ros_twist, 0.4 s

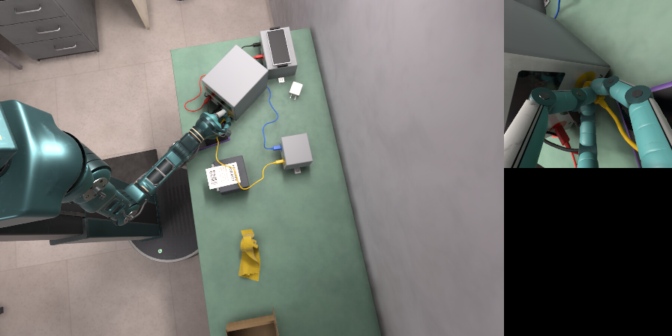R 403 253 54, 61 46 -65, -53 -37 -76, 1, tips 0 2 145, 11 6 152, -11 6 152. Base. Camera 419 -197 1253, 4 19 -98, 98 -19 0

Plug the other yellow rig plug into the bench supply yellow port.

twist: {linear: {x: 0.005, y: -0.001, z: -0.001}, angular: {x: 0.00, y: 0.00, z: 0.00}}
gripper: {position: 0.034}
thumb: {thumb_x: 0.000, thumb_y: 0.000, thumb_z: 0.000}
index: {index_x: 0.000, index_y: 0.003, index_z: 0.000}
middle: {middle_x: 0.000, middle_y: 0.003, middle_z: 0.000}
cmd_vel: {linear: {x: 0.000, y: 0.000}, angular: {z: 0.000}}
